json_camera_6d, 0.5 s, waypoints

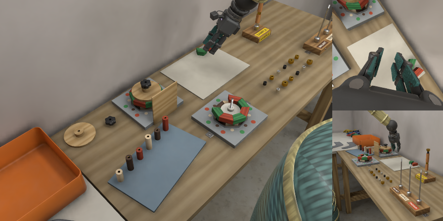R 178 -262 1267, -47 59 65, 8 -71 70, 32. Camera 865, -2 -70 -71
{"arm": {"position": [0.178, -0.262, 1.267], "rotation": [-0.880, -0.377, -0.289, 0.075, -0.711, 0.700], "gripper": 0.032}}

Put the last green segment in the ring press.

{"arm": {"position": [0.153, -0.307, 1.398], "rotation": [-0.855, -0.482, -0.193, 0.244, -0.702, 0.669], "gripper": 0.032}}
